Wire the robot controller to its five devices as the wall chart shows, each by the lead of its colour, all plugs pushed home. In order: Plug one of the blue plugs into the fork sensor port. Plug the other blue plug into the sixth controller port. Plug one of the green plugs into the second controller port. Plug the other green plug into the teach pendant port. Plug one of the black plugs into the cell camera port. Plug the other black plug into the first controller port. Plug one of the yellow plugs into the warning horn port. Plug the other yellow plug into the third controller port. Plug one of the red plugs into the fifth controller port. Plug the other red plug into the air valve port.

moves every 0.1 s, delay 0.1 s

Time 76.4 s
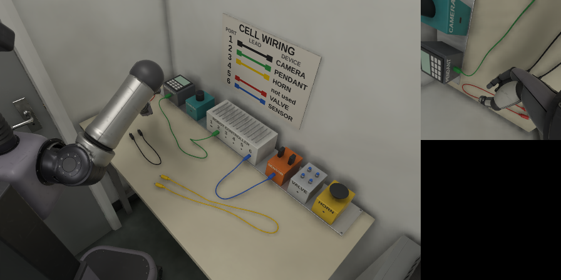C546 R431695492481517597520597487011t513522604i513557605m506536562r492534556e458610410

R491511491501484480500e508514501
R490513489501481476500e510516501
R489514487501478472500e511519501
R489515485500476468500e513522500
R489516482499474466500e513523499
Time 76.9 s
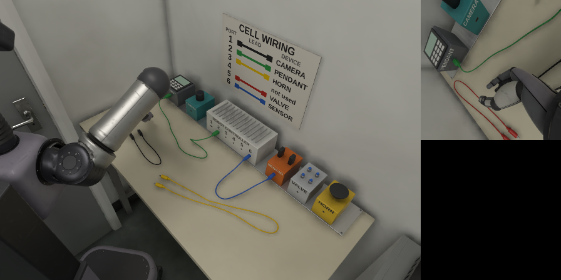C546 R426702486460529587559581500011t513522604i513557605m506536562r492534556e462617410

R490516481498473464500e513523498
R492516479497472462500e513523497
R494516478496473462500e513524496
R496515478495474462500e513523495
R498513478494476464500e512522494
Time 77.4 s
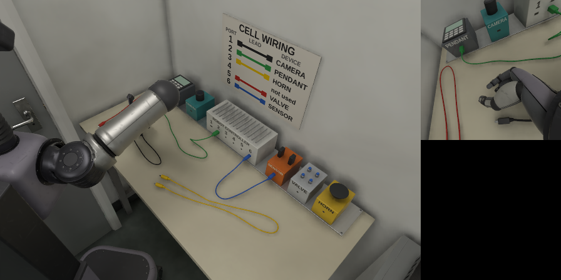C546 R423710477453558567588540527011t513522604i513557605m506536562r492534556e467627409

R501511479493478466500e510520494
R502510480493480469500e509517494
R503508483493482473500e508515494
R503506485494485477500e506513495
R503504488495489482500e504511496
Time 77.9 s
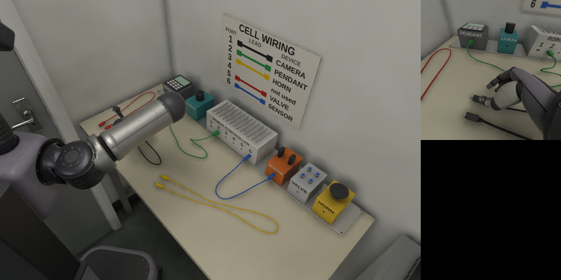C546 R425714469467581549587506549011t513522604i513557605m506536562r492534556e471634407

R502503491496493487500e504506497
R501502495497496493500e502505498
hold
R499500500500499499500
R499499500
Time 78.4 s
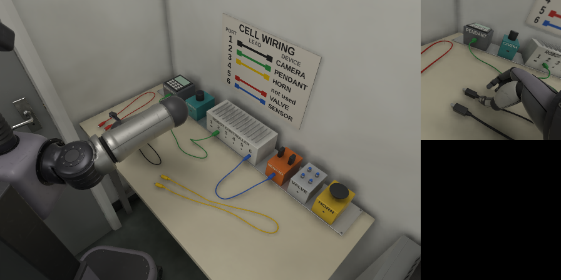C546 R426715467472585545585500553011t513522604i513557605m506536562r492534556e472636406

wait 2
Rt500502500i500498500
Rt501511497i502489497m500500499r500500498
Rt500504499i500496499m500501500r500500499
Rt501512496i502488496m500500498r500500498
Rt500498501i500501501m500500501r500500501
